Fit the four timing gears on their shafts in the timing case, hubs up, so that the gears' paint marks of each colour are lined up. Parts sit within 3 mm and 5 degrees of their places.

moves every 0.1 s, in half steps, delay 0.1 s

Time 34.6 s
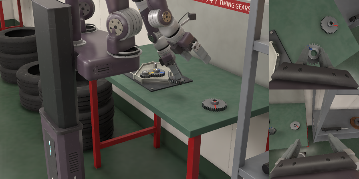C523 R563618589564573524553481417094e502512590 L557672687549587495494497400037e494562685

L496492538504462500500
L495494528504470500500
L495494526504472500500
L497494532504468500500e506500497
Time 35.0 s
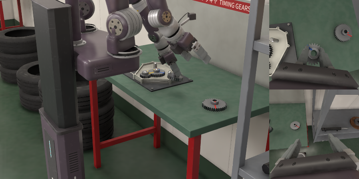C523 R563618589564573524552481417094e502512590 L556671696546588512524500403037e488566683

L495494548508454497500e514500498
L495494562511440493500e516504498
L493494568509432493500e524508499
L493494566509432491500e534506502
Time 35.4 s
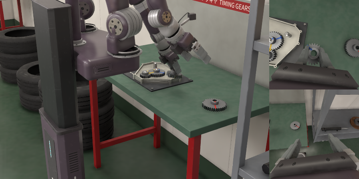C523 R563618589564573524552481417094e502512590 L555671706541586531555504417037e490566682

L491494565509432491500
L489494565509432491500
L487496565509432491500
L487498563509432491500
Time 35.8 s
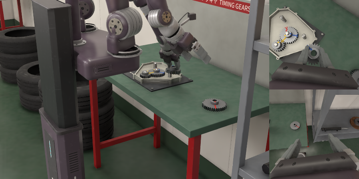C523 R563618589564573524552481417094e503512590 L553671722522581554591503460037e498570684

L487500563509432493500
L485500561507434495500
L486502557506438497500
L488506553504446498500
